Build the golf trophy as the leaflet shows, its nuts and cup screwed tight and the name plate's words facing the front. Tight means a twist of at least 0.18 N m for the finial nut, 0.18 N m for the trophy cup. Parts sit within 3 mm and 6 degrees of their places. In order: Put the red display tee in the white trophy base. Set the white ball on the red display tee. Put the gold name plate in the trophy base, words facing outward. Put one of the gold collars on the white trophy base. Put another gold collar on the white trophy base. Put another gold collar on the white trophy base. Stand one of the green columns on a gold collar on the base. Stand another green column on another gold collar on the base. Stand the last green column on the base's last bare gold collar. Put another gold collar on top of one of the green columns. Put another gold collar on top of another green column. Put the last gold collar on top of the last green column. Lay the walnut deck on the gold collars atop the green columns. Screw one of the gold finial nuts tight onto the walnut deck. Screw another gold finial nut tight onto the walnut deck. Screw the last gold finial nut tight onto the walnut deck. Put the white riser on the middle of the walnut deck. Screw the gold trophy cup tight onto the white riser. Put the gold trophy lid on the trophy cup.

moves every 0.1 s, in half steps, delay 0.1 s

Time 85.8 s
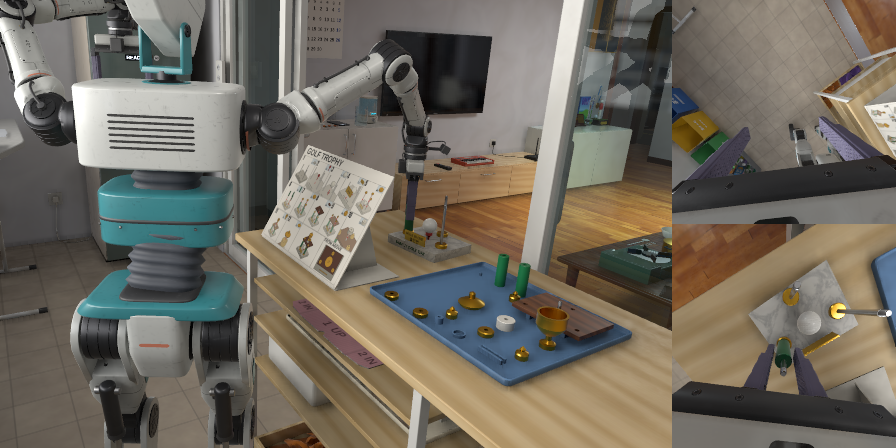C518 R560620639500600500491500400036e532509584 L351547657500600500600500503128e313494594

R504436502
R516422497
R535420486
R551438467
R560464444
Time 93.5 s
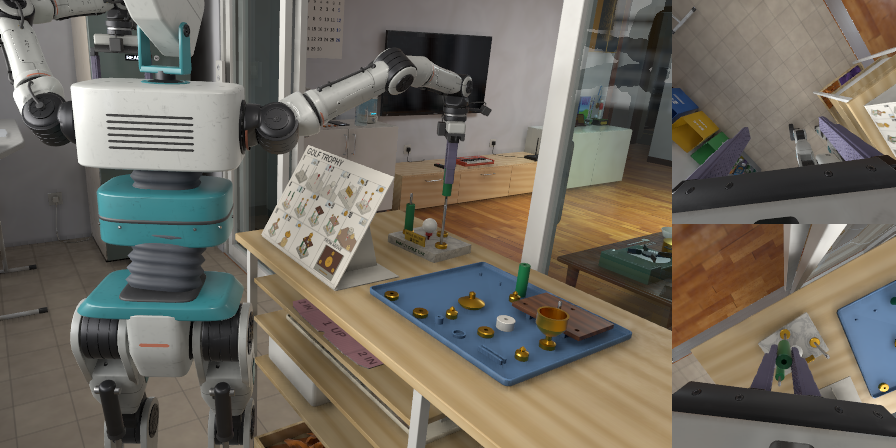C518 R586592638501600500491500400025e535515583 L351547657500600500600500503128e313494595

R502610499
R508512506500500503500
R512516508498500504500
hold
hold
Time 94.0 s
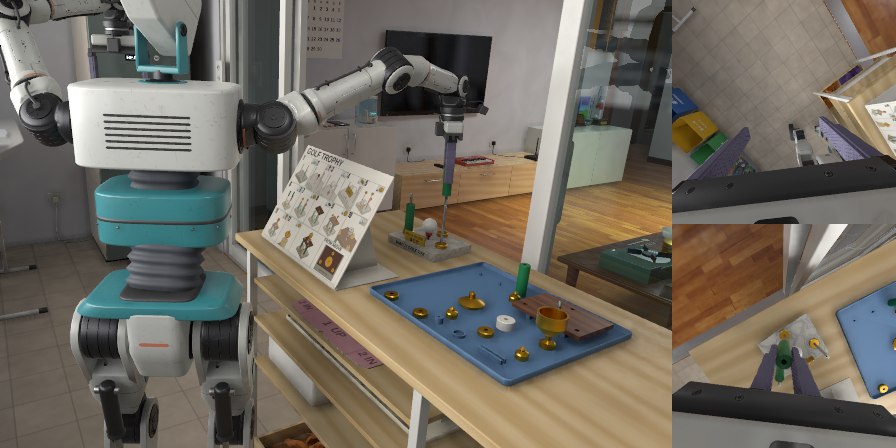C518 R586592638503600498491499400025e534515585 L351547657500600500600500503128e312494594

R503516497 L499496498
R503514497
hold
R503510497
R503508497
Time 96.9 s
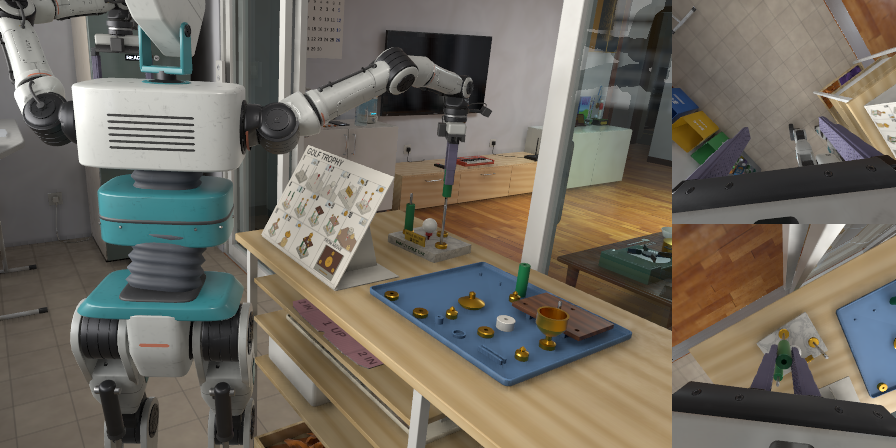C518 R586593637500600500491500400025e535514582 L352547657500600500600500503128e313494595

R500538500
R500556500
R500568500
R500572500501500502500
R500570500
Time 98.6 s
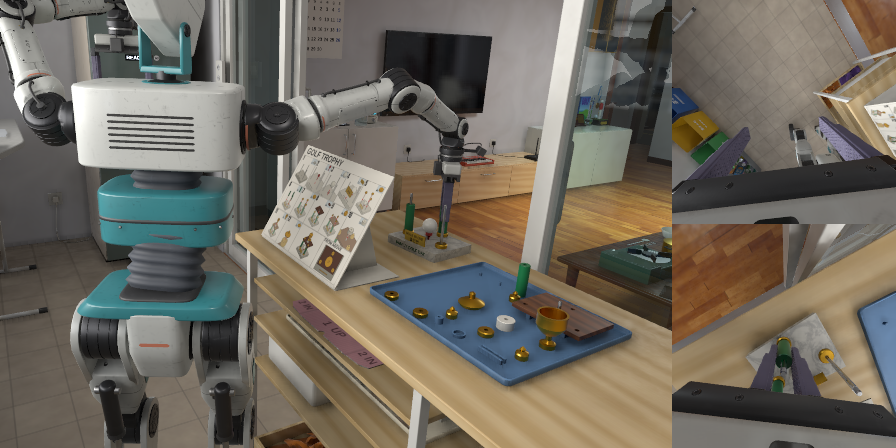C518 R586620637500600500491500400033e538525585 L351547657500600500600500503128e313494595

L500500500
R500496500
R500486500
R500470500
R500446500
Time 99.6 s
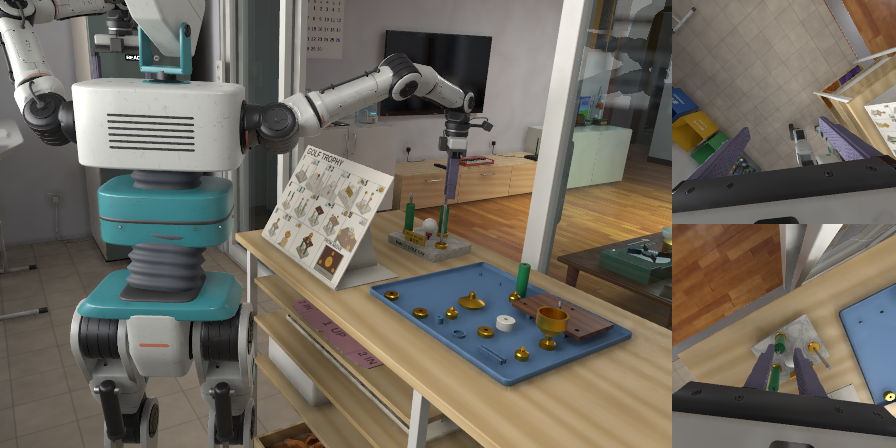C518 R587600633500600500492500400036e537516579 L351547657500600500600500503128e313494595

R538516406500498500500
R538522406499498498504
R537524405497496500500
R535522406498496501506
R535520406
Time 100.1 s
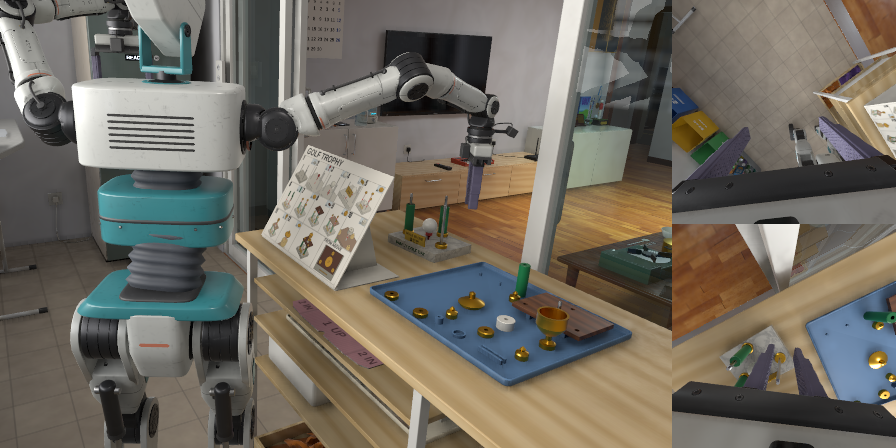C518 R598602608500600500495500400036e542516562 L351547657500600500600500503128e313494595

R536520403499498498500
R536518403
R536518403499498498500
R534516402497496500500
R533516403
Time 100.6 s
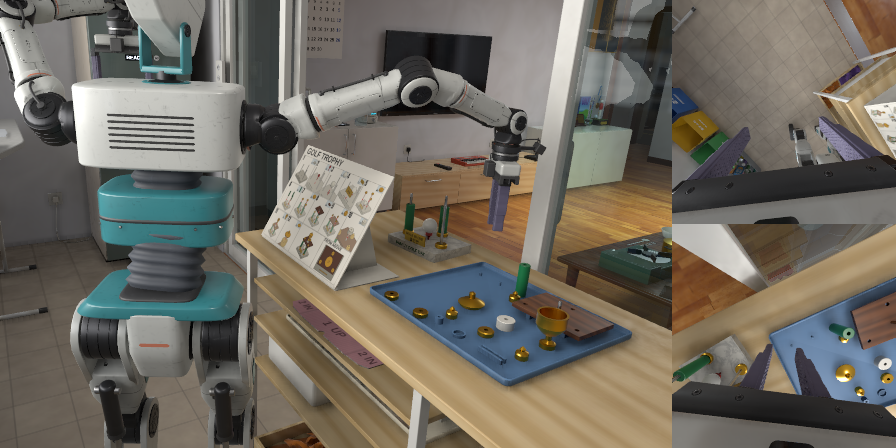C518 R607608581500600501497501400042e543518551 L351547657500600500600500503128e313494595

R531514405499498498500
R530514409499498498500
R524512424
R519510442
R513508460
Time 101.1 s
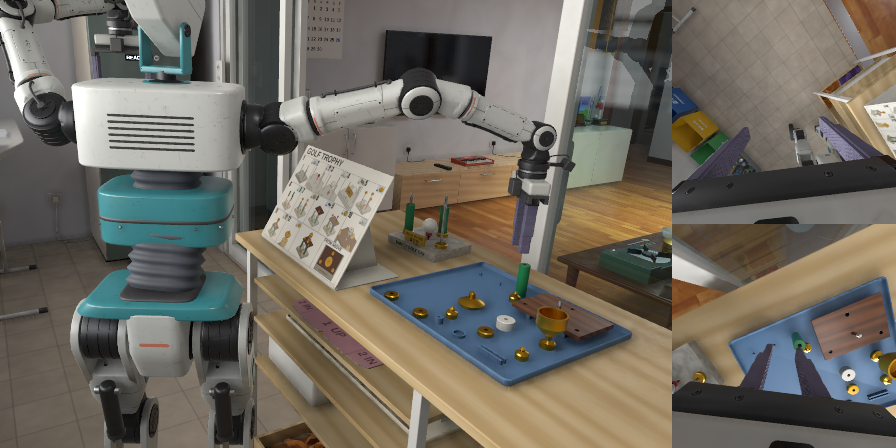C518 R615612556500600501499501400042e544524544 L351547657500600500600500503128e313494595

R508506475
R502506490
R500504497
hold
R500500500500498500500
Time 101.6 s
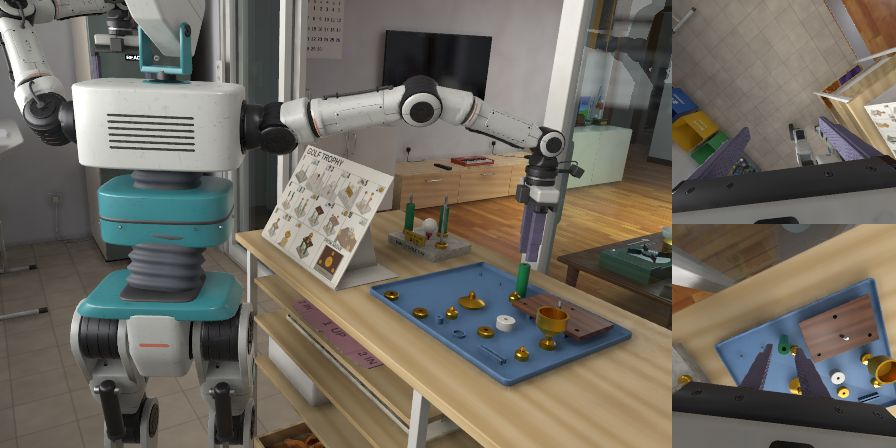C518 R617614550500600500499500400042e545527543 L351547657500600500600500503128e313494594

hold
hold
R500510500
R497522500
R497534500
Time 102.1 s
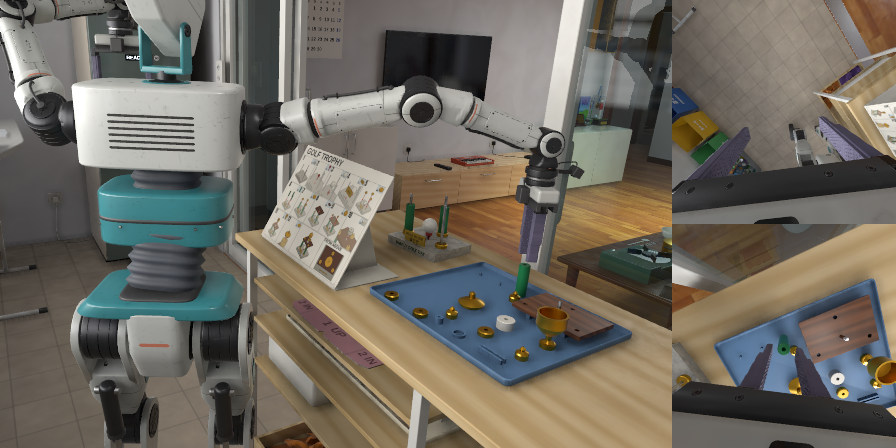C518 R617614550500600500500500400042e545527543 L351547657500600500600500503128e313494595

R497544500
R500550500
R500546500
R501532502
R500516500
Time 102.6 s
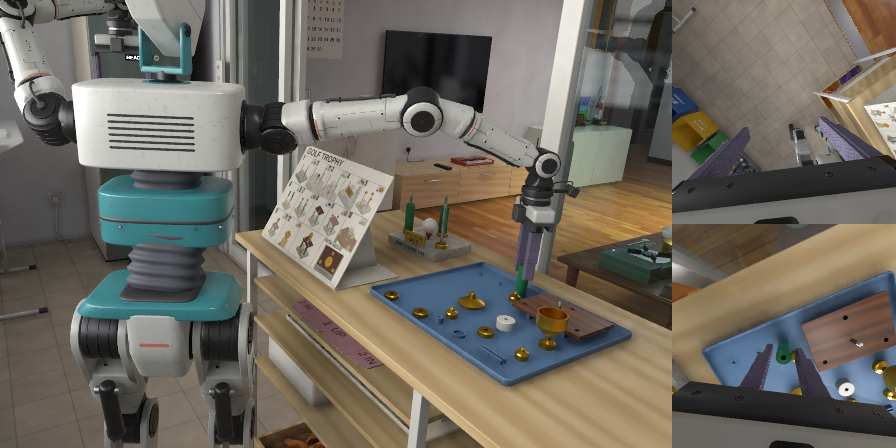C518 R617625550500600500500500400042e546533544 L351547657500600500600500503128e313494595

R500506500
R500502500
R500500500500500500476
hold
hold
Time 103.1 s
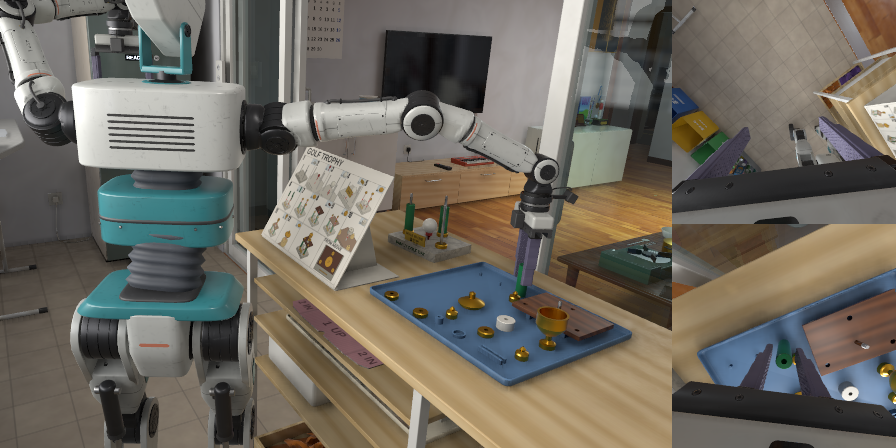C518 R616629550500600500500500400042e547534545 L351547657500600500600500503128e313494595

hold
hold
hold
R502498499
R502488499
R500474503
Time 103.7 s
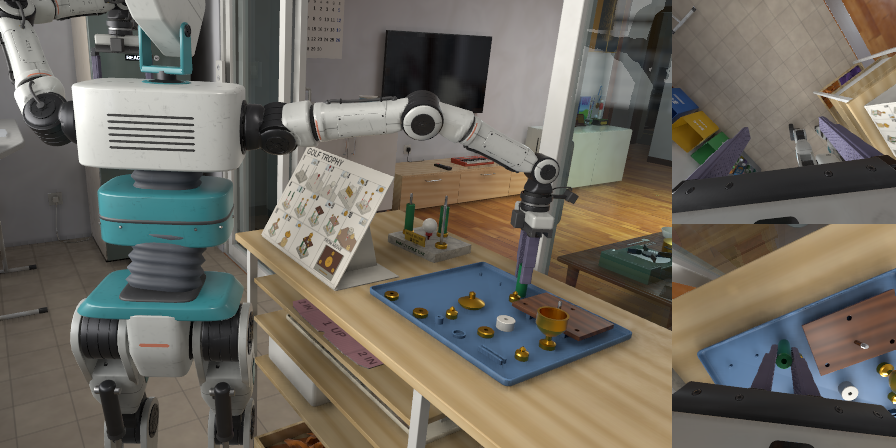C518 R617628550500600500500500400024e547534545 L351547657500600500600500503128e313494595

R490458513
R481448527
R469444550
R458448568501498502500
R455452576501496502500
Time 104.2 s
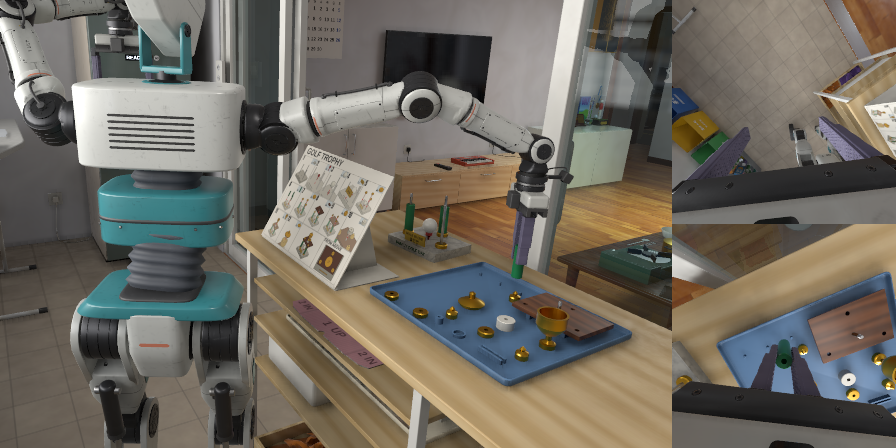C518 R614618555500600500500500400024e544523543 L352547657500600500600500503128e313494595

R453454577
R453454577501496502500
R453452577
R455452576501496502500
R455452576
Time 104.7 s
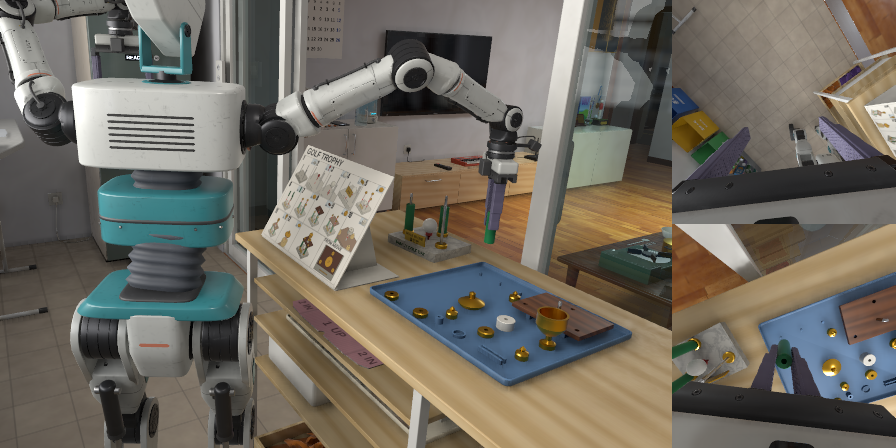C518 R600603578500600500504500400024e538508547 L351547657500600500600500503128e313494595

R455452576500496500500
R455454576
R455460576501496502500
R455470573
R461484562501498502500
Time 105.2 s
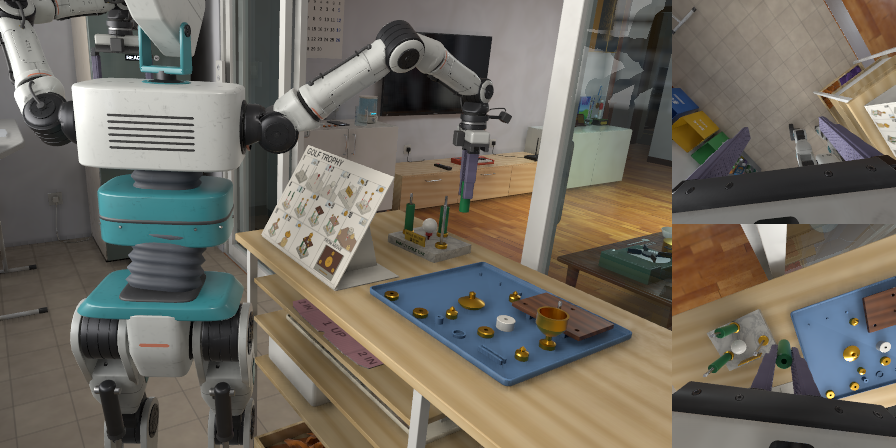C518 R588591600501600499507499400024e533500554 L351547657500600500600500503128e313494594

R469496550
R479500534
R487502522
R495504510
R500504503
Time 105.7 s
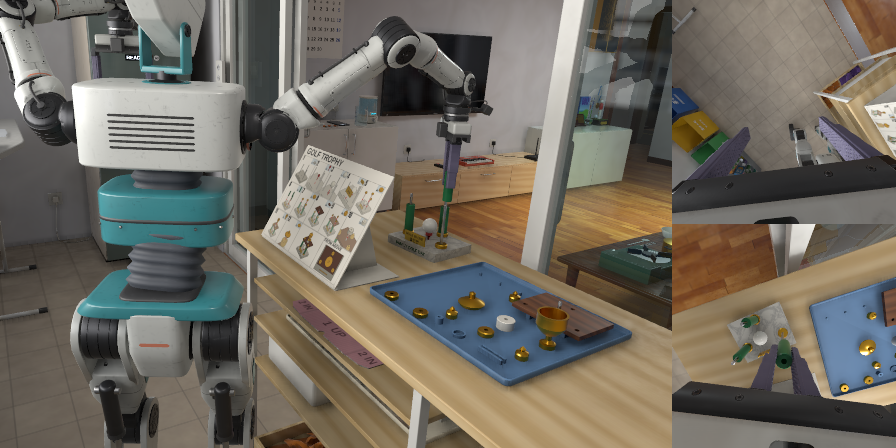C518 R580589612500600500508500400024e531498560 L351547657500600500600500503128e313494594

hold
R500502500
hold
hold
hold
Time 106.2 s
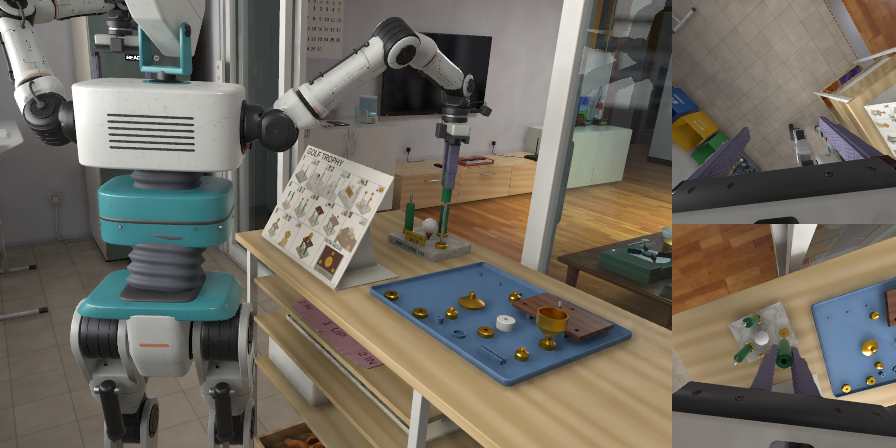C518 R580590613500600500508500400024e532499560 L351547657500600500600500503128e313494595

hold
hold
R500498497
hold
R502500499
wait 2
R498504501
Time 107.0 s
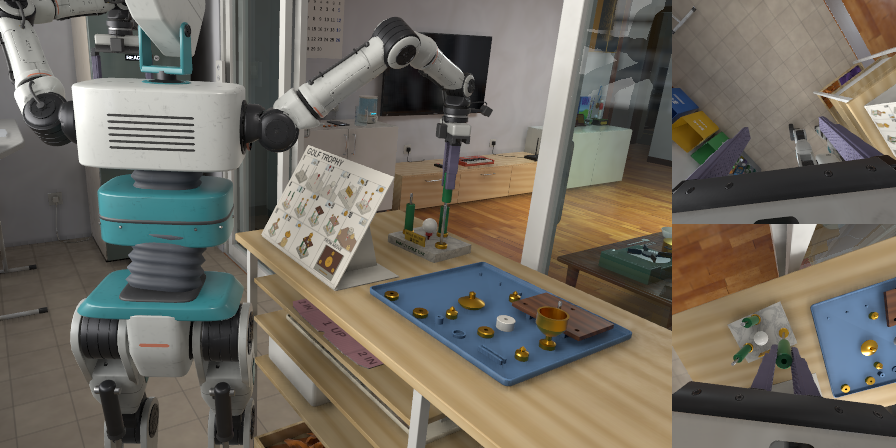C518 R580590612500600500508500400024e532499560 L351547657500600500600500503128e313494595

R498508501
R498510501
R500510500
R500508500
R500508500
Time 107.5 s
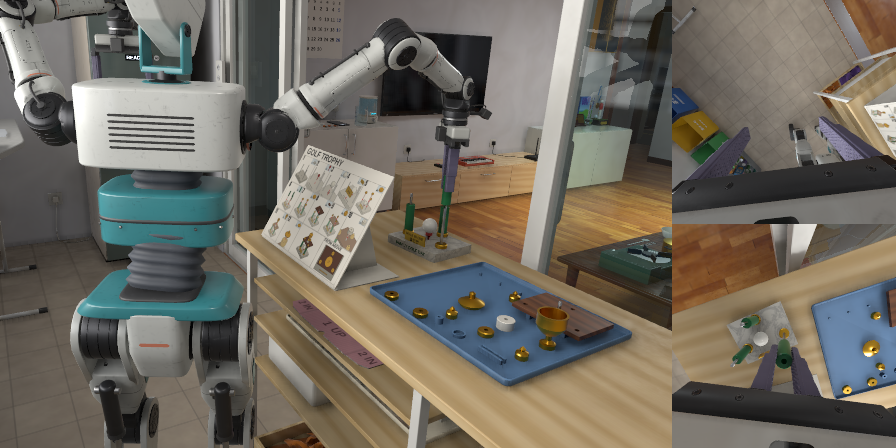C518 R580592612500600500508500400024e532499560 L351547657500600500600500503128e313494595

R500512500
R500522500
R500538500
R500554500
R500566500
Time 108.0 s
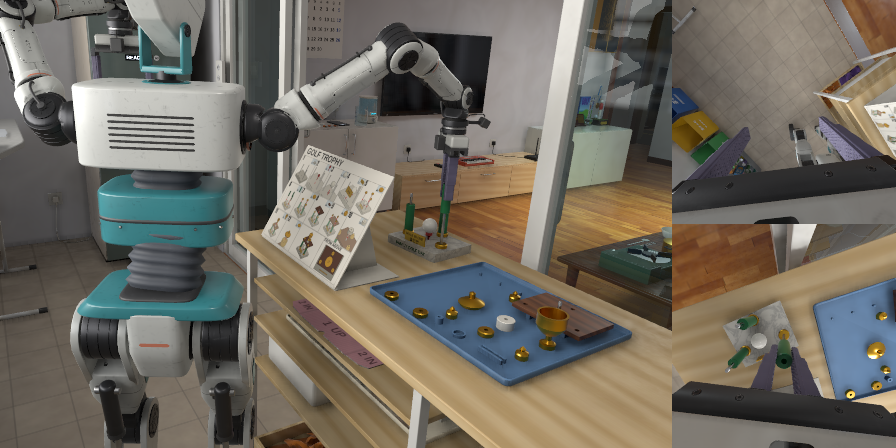C518 R580597612500600500508500400024e533501561 L351547657500600500600500503128e313494595

R500574500
R500570500
R500560500
R500542500
R500526500
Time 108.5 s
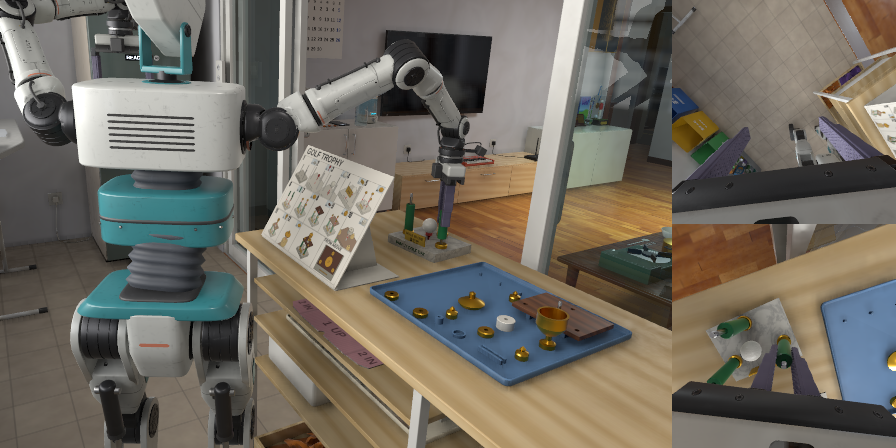C518 R580617612500600500508500400024e538510564 L352547657500600500600500503128e313494595

R500514500
R500508500
hold
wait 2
R500502500500500500512
hold
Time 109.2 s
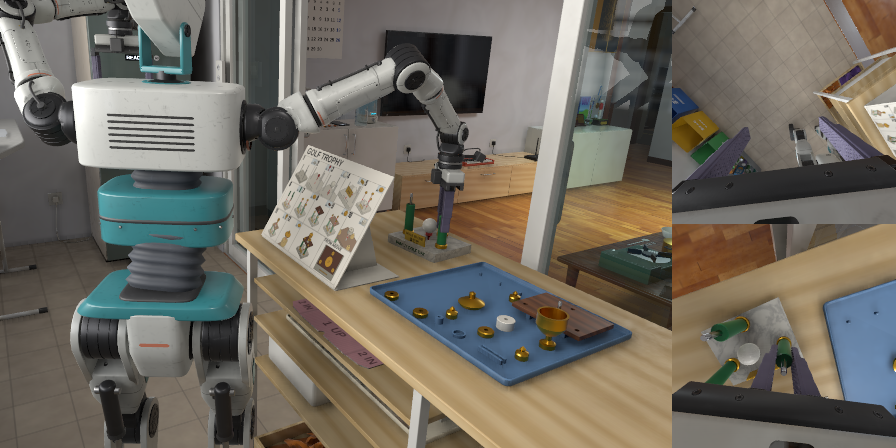C518 R580620612500600500508500400024e539512564 L351547657500600500600500503128e313494595

hold
hold
R500492500
R500480500
R516478497
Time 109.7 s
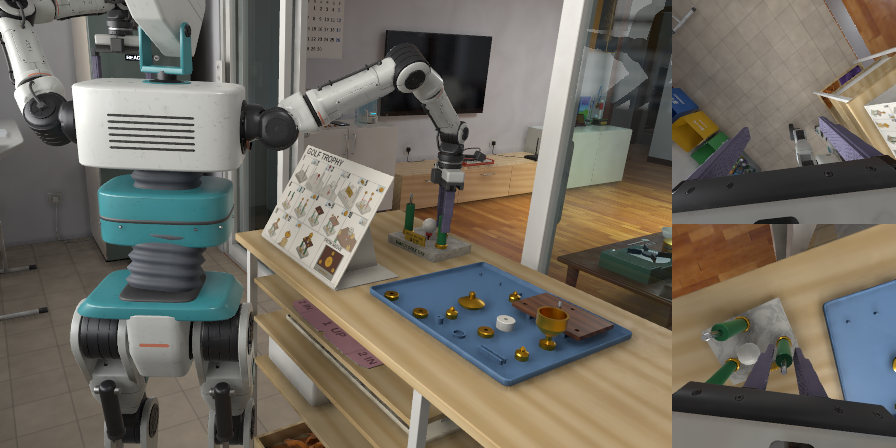C518 R580619612500600500508500400036e539511564 L352547657500600500600500503128e313494595

R546486492
R553502470
R533516434500498500500
R505520411500496500500
R480514403
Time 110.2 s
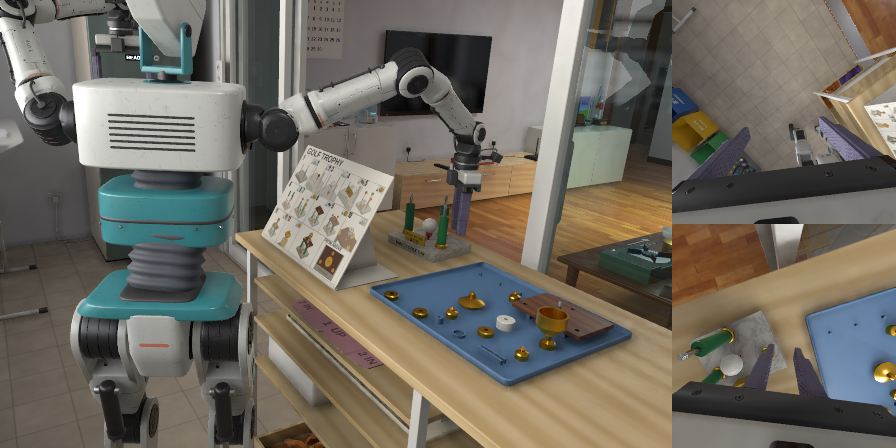C518 R589619602500600500509500400036e541513561 L352547657500600500600500503128e313494595

R466510402500498500503
R460508405499498498500
R458508405497496500509
R458508405498496501500
R456510406498498501504
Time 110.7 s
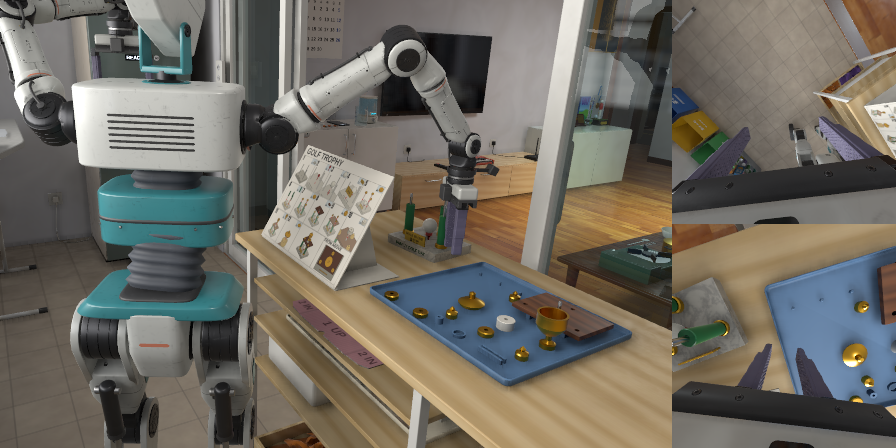C518 R580621578500600500512500401045e534502547 L351547657500600500600500503128e313494595

R456510406498498501500
R456508406498496501500
R456508406
R457510407500498500500
R457512407500496500500
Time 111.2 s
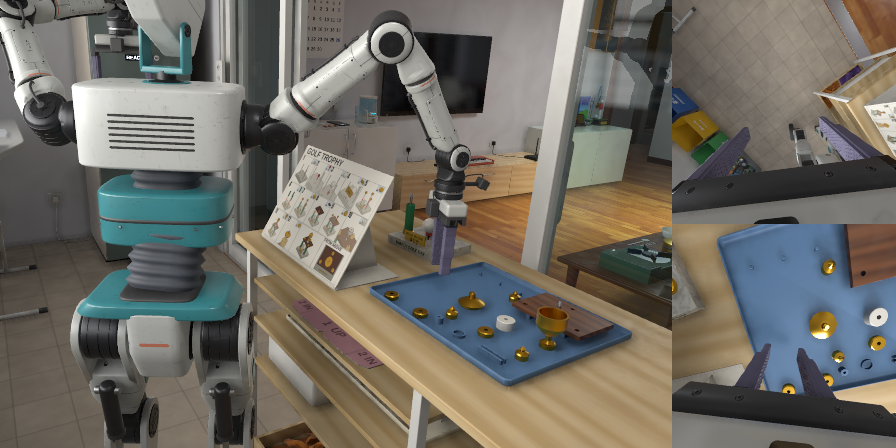C518 R566624549500600500514500401049e526496534 L351547657500600500600500503128e313494595

R457514407
R460514410
R465514419497498500500
R472512434e489500478
R480512452e498500494
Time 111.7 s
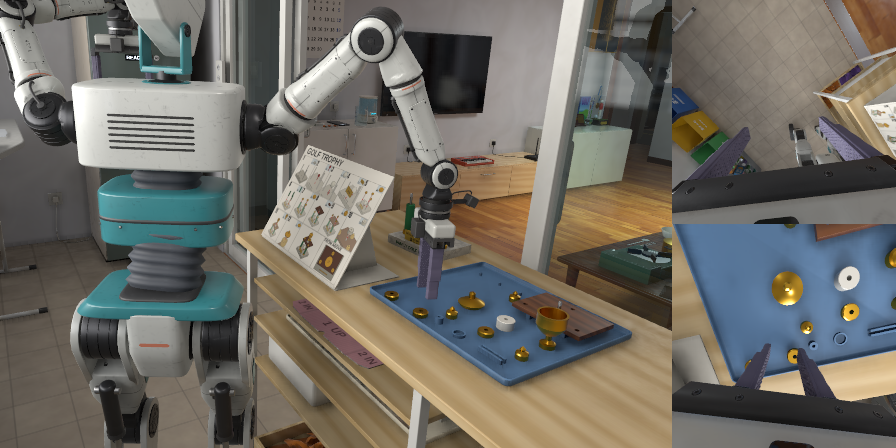C518 R555628525500600500517500401049e518495520 L351547657500600500600500503128e313494595

R488510471498500501500e503502500
R494506484e504502502
R499504493
hold
hold
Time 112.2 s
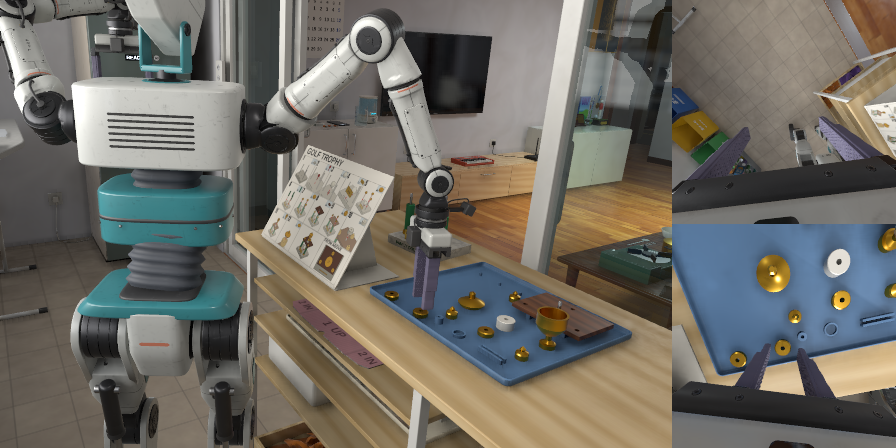C518 R552630519500600500517500401049e518496518 L351547657500600500600500503128e312494595

hold
R498508501
R498520501
R498528501
R500530500
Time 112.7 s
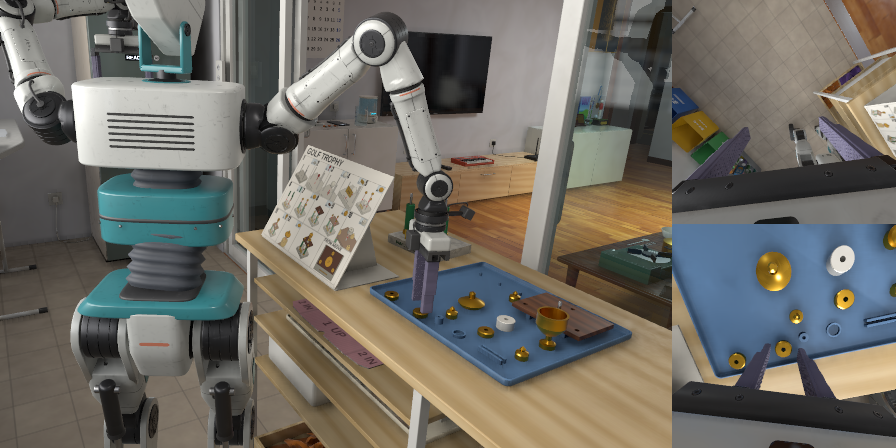C518 R552633519500600500517500401049e520497519 L351547657500600500600500503128e312494595

R500524500
R500516500
hold
hold
R500500500500500500474
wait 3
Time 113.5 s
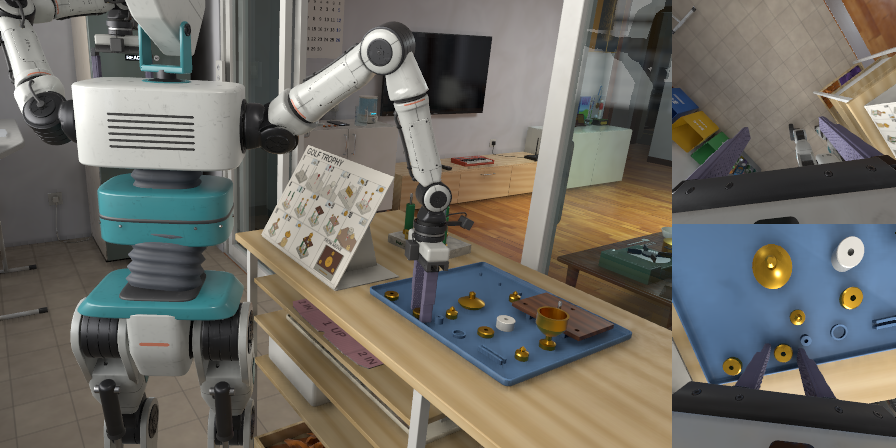C518 R552638519500600500517500401049e524501519 L351547657500600500600500503128e312494595

hold
hold
R500498500
R500486500
R501470504
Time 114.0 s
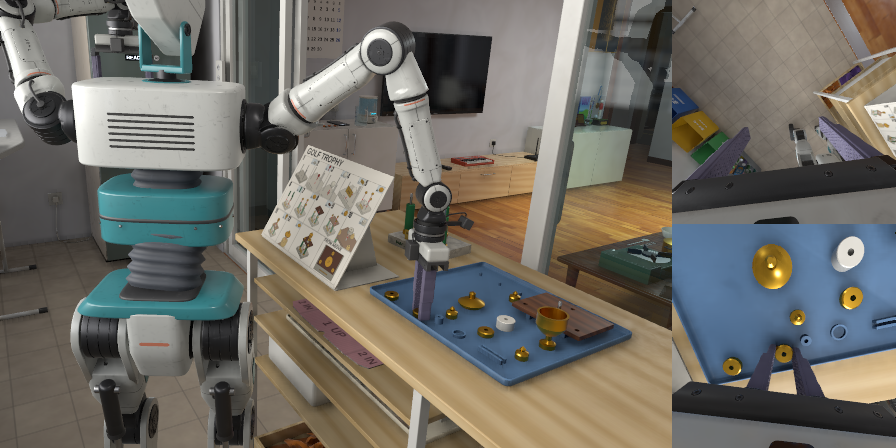C518 R552638519500600500517500401031e524501519 L351547657500600500600500503128e312494595

R503458521
R507454544
R513458570500498500500
R519462592
R518466603501496502500
